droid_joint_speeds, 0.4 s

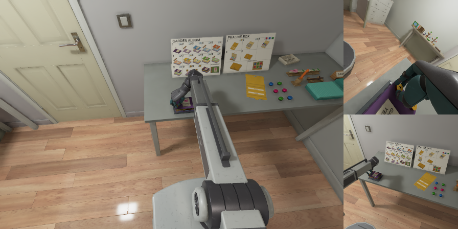R joints 5 78 181 35 -92 -112, 651 46 58, 0 0 -100, -24 97 0, 9, tips 10 35 121, 24 57 122, 5 63 122, -8 29 64, -17 31 56. Torso joints 675. Base. Camera 25 161 864, 57 -7 -82, -12 -99 0

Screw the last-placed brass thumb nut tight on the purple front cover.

[0.02, -0.01, -0.037, 0.05, 0.20, 0.26, 1.00, 0.006, 0.003, -0.003, 0.000, 0.000, 0.000, 0.000, 0.000, 0.000, 0.000, 0.000, 0.000, 0.000, 0.000, 0.000, 0.000, 0.000, 0.000, 0.000]
